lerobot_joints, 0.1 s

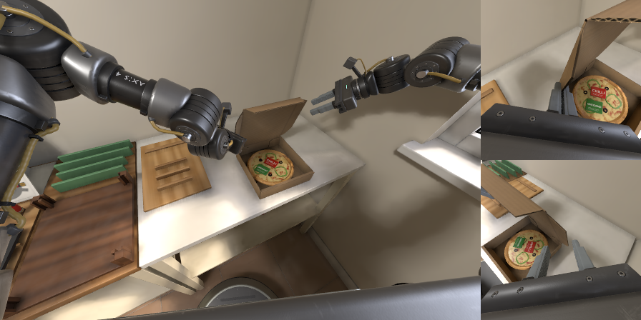R joints 120 57 -119 90 -34 30 -112, 643 -324 235, 43 64 -63, 90 -37 24, 44. L joints 115 4 -113 117 -58 -43 -17, 576 -29 171, 77 -33 -55, -50 -84 -21, 2. Torso joints 688. Base. Head -5 47. Camera 130 -8 524, 68 -6 -73, -9 -100 0
{"right_j1.pos": 120.1, "right_j2.pos": 57.0, "right_j3.pos": -118.6, "right_j4.pos": 90.3, "right_j5.pos": -33.9, "right_j6.pos": 30.5, "right_j7.pos": -112.0, "right_grip.pos": 40, "left_j1.pos": 115.4, "left_j2.pos": 3.9, "left_j3.pos": -112.9, "left_j4.pos": 116.5, "left_j5.pos": -58.1, "left_j6.pos": -43.2, "left_j7.pos": -17.2, "left_grip.pos": 2, "t1.pos": 687.7, "forward.pos": 0.0, "left.pos": 0.0, "turn_left.pos": 0.0, "pan.pos": -5.1, "tilt.pos": 46.6}

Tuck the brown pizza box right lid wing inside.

{"right_j1.pos": 122.8, "right_j2.pos": 47.2, "right_j3.pos": -124.1, "right_j4.pos": 81.9, "right_j5.pos": -41.2, "right_j6.pos": 37.5, "right_j7.pos": -121.4, "right_grip.pos": 40, "left_j1.pos": 115.4, "left_j2.pos": 3.9, "left_j3.pos": -113.0, "left_j4.pos": 116.7, "left_j5.pos": -58.1, "left_j6.pos": -43.7, "left_j7.pos": -17.2, "left_grip.pos": 3, "t1.pos": 687.6, "forward.pos": 0.0, "left.pos": 0.0, "turn_left.pos": 0.0, "pan.pos": -5.2, "tilt.pos": 46.6}
